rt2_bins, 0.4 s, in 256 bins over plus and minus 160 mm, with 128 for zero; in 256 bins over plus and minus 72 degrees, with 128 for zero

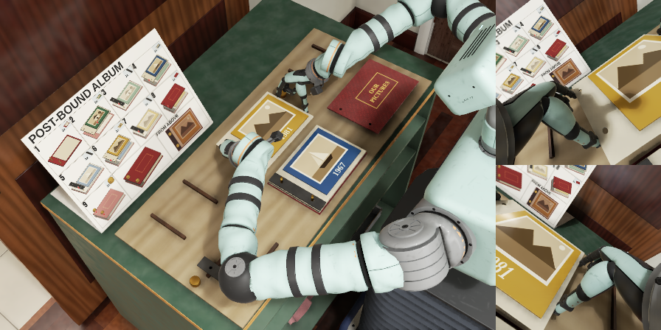R 567 -107 63, 0 24 -97, 100 -1 0, 53, tips 13 -8 104, 13 78 106, 6 36 62. L 566 119 62, 0 -24 -97, -100 0 0, 55, tips 12 5 104, 13 -88 104, 5 -37 62. Base. Camera -5 711 1226, 38 -42 -82, -80 -60 -6

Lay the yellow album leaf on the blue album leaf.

0 67 126 129 128 128 128 136 128 128 128 128 128 128 128 128 128 68 126 130 128 128 128 84 128 128 128 127 128 129 128 128 128 128 128 128
